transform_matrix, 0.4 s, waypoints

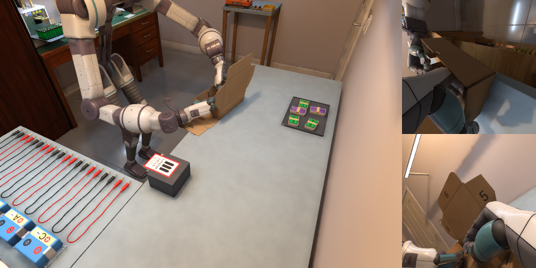R 695 -90 917, 9 99 -12, 94 -5 34, 0, tips 23 53 151, 27 66 155, 7 61 152. L 746 86 887, 84 15 -52, 10 90 42, 46, tips 21 -25 153, 30 -92 155, 6 -91 154. Base. Camera 1125 -1014 1582, -36 66 -66, 88 47 -1
right matrix: -0.333 0.938 0.094 0.695 0.147 -0.047 0.988 -0.090 0.931 0.343 -0.122 0.917; gripper: 0.000; thumb: 0.023 0.053 0.151; index: 0.027 0.066 0.155; middle: 0.007 0.061 0.152
left matrix: -0.533 0.100 0.840 0.746 0.402 0.904 0.147 0.086 -0.745 0.417 -0.522 0.887; gripper: 0.046; thumb: 0.021 -0.025 0.153; index: 0.030 -0.092 0.155; middle: 0.006 -0.091 0.154
base: 0.000 0.000 0.000

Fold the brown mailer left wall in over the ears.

right matrix: -0.332 0.938 0.095 0.696 0.142 -0.050 0.989 -0.090 0.933 0.342 -0.117 0.916; thumb: 0.024 0.071 0.143; index: 0.029 0.048 0.147; middle: 0.007 0.060 0.151
left matrix: -0.503 0.163 0.849 0.757 0.438 0.895 0.088 0.071 -0.745 0.416 -0.521 0.884; gripper: 0.038; thumb: 0.021 -0.032 0.153; index: 0.030 -0.093 0.154; middle: 0.006 -0.085 0.154
